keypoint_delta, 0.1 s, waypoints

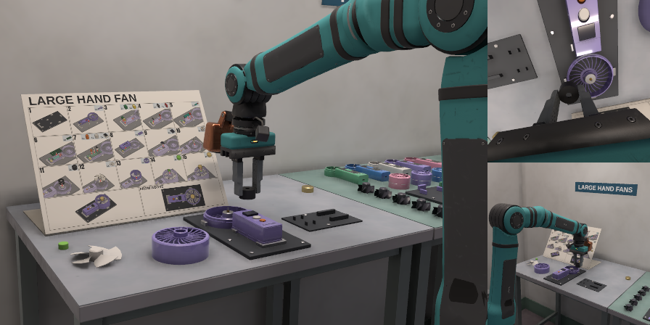R 15 299 1188, 1 100 0, -85 1 -53, 35. Camera 373, 0 20 98, 100 -2 0

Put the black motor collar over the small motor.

R461506473490501495506501505
